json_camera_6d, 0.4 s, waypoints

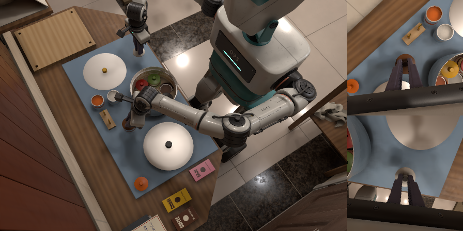R -161 -305 1393, -6 37 93, -57 -77 27, 14. L -182 28 1213, -37 34 87, 3 -93 37, 14. Base. Camera 1259, 6 -37 -93
{"right": {"position": [-0.161, -0.305, 1.393], "rotation": [-0.819, 0.515, -0.254, -0.572, -0.775, 0.271], "gripper": 0.014}, "left": {"position": [-0.182, 0.028, 1.213], "rotation": [-0.928, -0.169, -0.331, 0.035, -0.926, 0.375], "gripper": 0.014}, "base": [0.000, 0.000, 0.000]}

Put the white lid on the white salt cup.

{"right": {"position": [-0.196, -0.239, 1.341], "rotation": [-0.819, 0.514, -0.255, -0.571, -0.775, 0.271], "gripper": 0.000}, "left": {"position": [-0.135, -0.047, 1.180], "rotation": [-0.886, -0.402, -0.230, 0.300, -0.877, 0.374], "gripper": 0.000}, "base": [0.000, 0.000, 0.000]}
